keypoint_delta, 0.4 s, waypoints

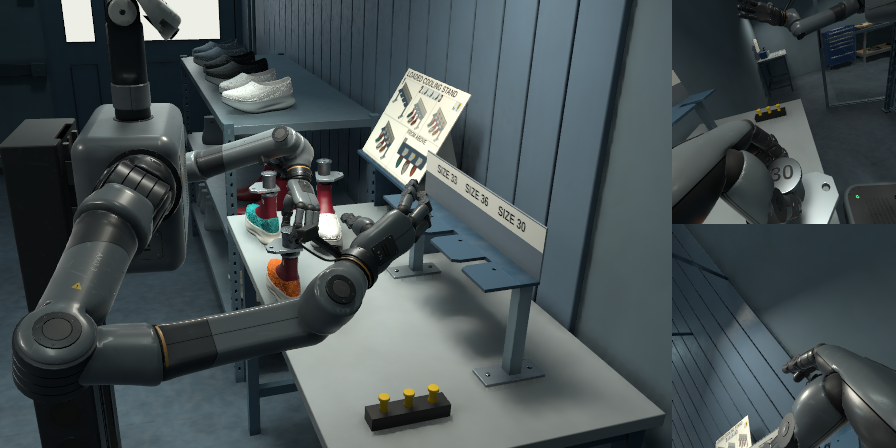R 79 385 1005, -6 -4 100, 92 -40 4, 96, tips 17 -13 122, 29 106 124, 6 107 125, -18 107 121. L -97 646 1484, -26 93 -26, -54 8 84, 30, tips 16 -24 123, 26 -70 125, 6 -70 124, -14 -64 121. Base. Camera 834, 1 38 92, 100 -2 0

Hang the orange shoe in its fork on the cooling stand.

R500500500 L502474495505499497489504522t505464486i498522493m500512496r500500500 B500500500
